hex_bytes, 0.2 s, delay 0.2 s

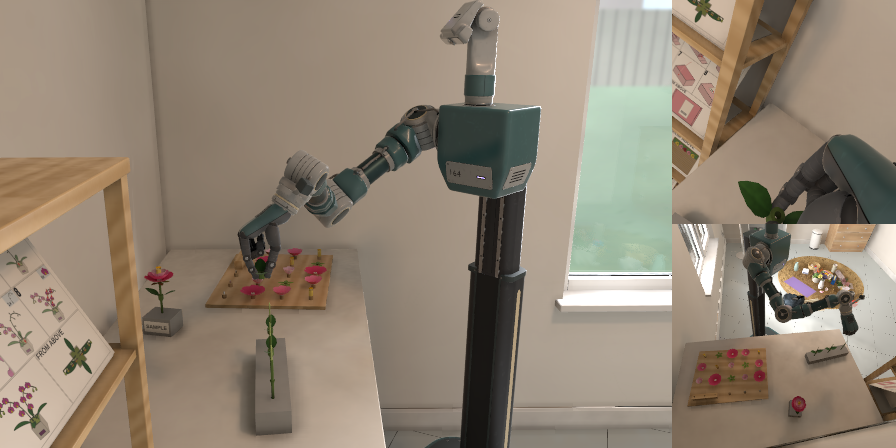R -152 432 1139, 4 98 -19, -98 0 -19, 1, tips 16 35 124, 16 56 126, 7 45 63, -10 43 56, -22 41 51. Base. Camera 727, 0 28 96, 100 0 0

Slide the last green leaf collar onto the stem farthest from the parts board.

8FF7E07D3800800800FF0800800800800800800800800800800800800800800800800800800
